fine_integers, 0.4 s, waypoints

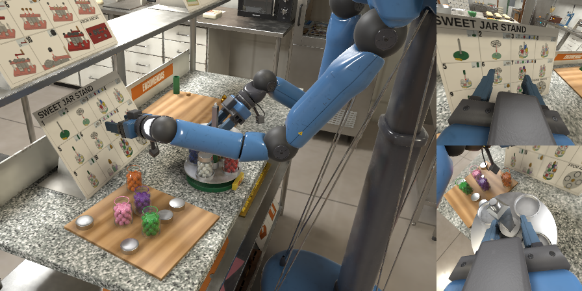R 467 44 1029, 65 35 -67, 47 -88 0, 47. L 764 92 1050, 79 -56 -26, -58 -82 -1, 61. Base. Camera 359 1175 1623, 7 -87 -50, -99 -11 4
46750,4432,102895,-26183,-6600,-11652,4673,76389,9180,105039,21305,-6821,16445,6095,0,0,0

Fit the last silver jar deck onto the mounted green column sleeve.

46775,4456,102914,-26168,-6629,-11699,6173,76397,9175,105026,21308,-6822,16443,6095,-3,2,0
